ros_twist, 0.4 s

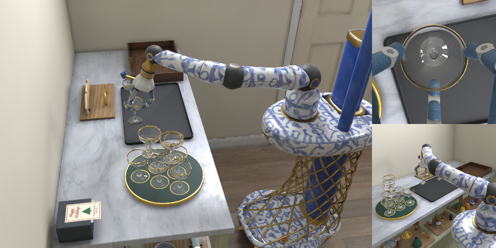R 733 -208 138, 32 -10 -94, -70 -69 -17, 71, tips 0 -49 147, 42 26 147, -27 16 146. Camera 923 1262 1135, -22 -77 -60, -96 26 1

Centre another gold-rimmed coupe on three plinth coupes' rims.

twist: {linear: {x: -0.030, y: 0.060, z: 0.153}, angular: {x: 0.00, y: 0.00, z: 0.50}}
gripper: {position: 0.056}
thumb: {thumb_x: 0.000, thumb_y: 0.000, thumb_z: 0.000}
index: {index_x: 0.000, index_y: 0.000, index_z: 0.000}
middle: {middle_x: 0.000, middle_y: 0.000, middle_z: 0.000}
